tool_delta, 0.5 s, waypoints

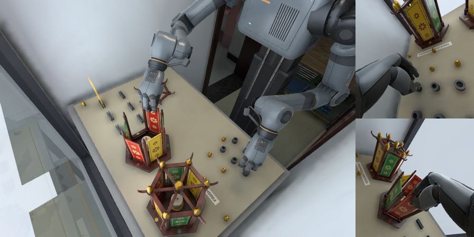R -67 528 451, -3 99 -13, -39 -13 -91, 0, tips 16 39 123, 24 52 125, 6 53 124, -14 43 56. L 277 662 306, 0 100 1, 47 -1 88, 13, tips 16 -32 123, 25 -62 124, 6 -62 125, -13 -40 66. Base. Camera 748, 3 79 61, 100 -4 0

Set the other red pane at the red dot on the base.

R500500506500499500501t505524489i499485494m500490495r500500500 L500500500t500500500i500500500m500500500r500500500 B500500500
